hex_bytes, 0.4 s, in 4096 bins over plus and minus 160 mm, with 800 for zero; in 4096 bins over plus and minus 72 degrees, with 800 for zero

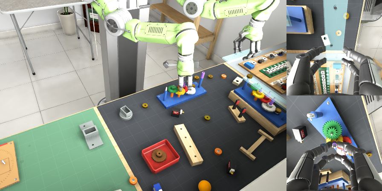R 222 609 713, 17 99 -1, 8 0 100, 8, tips 19 -11 146, 18 13 146, -18 7 144, -18 -6 144. L 529 539 901, 0 100 0, -48 0 88, 38, tips 19 26 146, 18 -27 146, -18 -27 146, -18 27 145. Base. Camera 688, 4 69 73, 100 -6 0

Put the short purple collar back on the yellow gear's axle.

7FE7FF80D800800800DF98017A880C80085780A8008488128007AB812800800800800800800D1E800800800800800800800800800800800800800800800
